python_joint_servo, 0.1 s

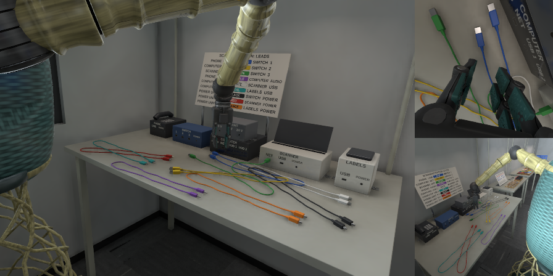R joints 112 29 43 97 -72 -53 7, 778 -159 872, 1 0 -100, 72 -69 1, 36. Torso joints 682. Base. Camera -67 -806 1188, 73 62 -27, 66 -75 4
arm.servo_j([1.952, 0.507, 0.745, 1.688, -1.255, -0.931, 0.128])
arm.gripper.move(0.036)
torso.move(0.682)
base.move(0.000, 0.000, 0.000)

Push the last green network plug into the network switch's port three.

arm.servo_j([1.940, 0.450, 0.775, 1.710, -1.266, -0.919, -0.003])
